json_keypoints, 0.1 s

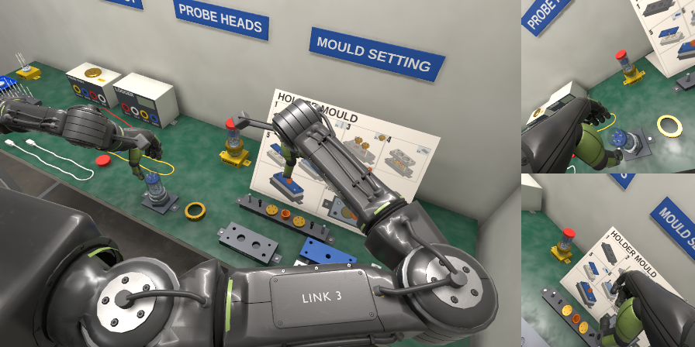R 466 -291 224, 0 0 -100, 100 5 0, 28, tips 16 17 106, 16 76 108, 6 44 74, -10 41 66, -21 39 59. L 414 61 155, 0 -3 -100, -100 -1 0, 60, tips 15 -10 124, 21 -84 125, 4 -84 125, -13 -85 122, -28 -88 109. Camera -38 -373 738, 65 20 -73, 31 -95 2
{"right": {"points": [465.6, -290.9, 344.3, 441.8, -291.8, 224.3, 489.4, -289.6, 224.3], "thumb": [16.0, 17.4, 106.4], "index": [16.2, 76.4, 107.6], "middle": [6.3, 43.7, 73.9], "ring": [-10.1, 40.6, 66.3], "little": [-21.2, 39.4, 59.3]}, "left": {"points": [414.6, 63.7, 275.3, 374.5, 60.0, 155.5, 454.1, 61.1, 155.2], "thumb": [14.5, -9.8, 124.1], "index": [20.8, -84.4, 125.5], "middle": [3.6, -84.3, 125.0], "ring": [-12.5, -85.0, 121.9], "little": [-28.1, -87.9, 109.4]}}

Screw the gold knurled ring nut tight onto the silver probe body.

{"right": {"points": [465.8, -291.1, 344.2, 441.9, -291.9, 224.2, 489.6, -289.7, 224.2], "index": [16.3, 76.8, 107.6], "middle": [6.3, 43.7, 74.0], "ring": [-10.2, 40.6, 65.8], "little": [-21.4, 39.8, 59.0]}, "left": {"points": [413.0, 47.9, 274.3, 367.8, 43.4, 154.6, 457.3, 46.3, 154.2], "thumb": [14.6, -4.8, 124.0], "index": [20.8, -88.9, 125.3], "middle": [3.7, -89.7, 124.9], "ring": [-12.5, -89.5, 121.7], "little": [-27.8, -91.4, 108.5]}}
